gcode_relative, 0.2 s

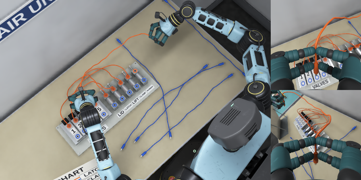R 599 -226 279, 34 74 -58, 66 -63 -41, 0, tips 19 -7 109, 19 7 109, -19 11 108, -19 -12 108. L 669 175 271, 67 -29 -68, -50 -86 -13, 0, tips 19 7 108, 19 -8 109, -19 -11 108, -19 12 108. Base. Camera 130 343 1703, 24 -22 -94, -76 -64 -4

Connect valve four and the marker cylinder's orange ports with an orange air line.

T1 G91 G1 X20.9 Y-6.7 Z-6.8 A4.3 B-6.4 C-2.8 S0.0
T2 G91 G1 X16.9 Y-26.0 Z-6.8 A-1.6 B-3.6 C2.0 S0.0
